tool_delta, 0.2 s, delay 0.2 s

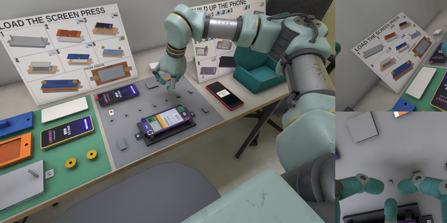R 2 417 493, -15 98 10, 91 17 -37, 21, tips 0 -19 133, 16 9 133, -16 9 132. L -463 237 223, 25 6 97, 97 1 -25, 142, tips 0 82 147, 71 -41 147, -71 -41 147. Base. Head -27 49. Camera 1283, 0 76 65, 100 0 0

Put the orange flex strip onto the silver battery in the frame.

R549493510493497437501t500500500i500500500m500500500 L500500500 B500500500
